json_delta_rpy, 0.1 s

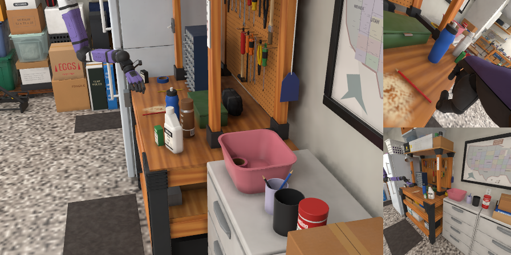R 424 344 1005, 13 16 -98, 95 26 17, 12, tips 17 26 104, 17 70 106, 7 36 87, -8 32 78, -18 33 70. Base. Camera 2597 132 1857, -88 20 -44, 23 97 -3

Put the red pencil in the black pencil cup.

{"arm": {"position": {"x": 2.2, "y": 3.1, "z": -14.4}, "rotation": {"roll": -1.7, "pitch": 1.9, "yaw": -2.7}, "grip": 0.11}}
